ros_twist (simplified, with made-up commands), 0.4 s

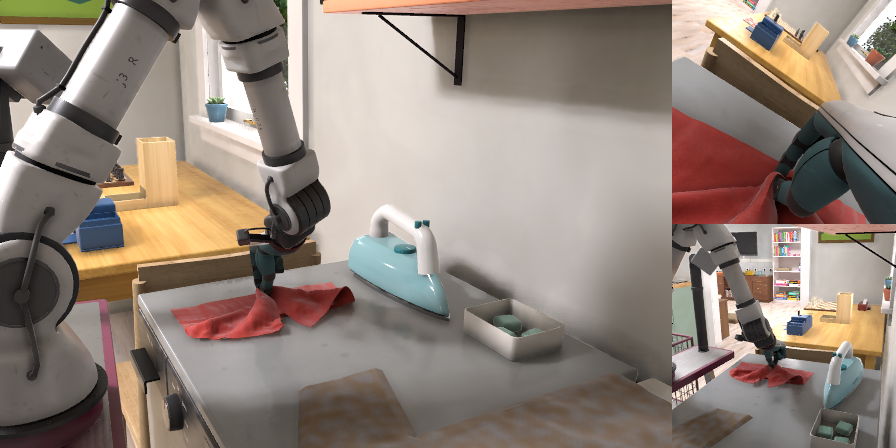R 625 163 874, 0 17 -99, -2 99 17, 0, tips 17 40 122, 18 54 123, 6 43 70, -10 40 62. Camera 358 -849 1288, 35 89 -27, 93 -37 1

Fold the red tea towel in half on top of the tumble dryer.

twist: {linear: {x: 0.040, y: -0.029, z: 0.130}, angular: {x: -0.16, y: -0.01, z: 0.00}}
gripper: {position: 0.009}
thumb: {thumb_x: -0.004, thumb_y: -0.050, thumb_z: 0.012}
index: {index_x: -0.008, index_y: 0.049, index_z: 0.012}
middle: {middle_x: 0.000, middle_y: 0.000, middle_z: 0.007}
ring: {ring_x: 0.000, ring_y: 0.001, ring_z: 0.008}
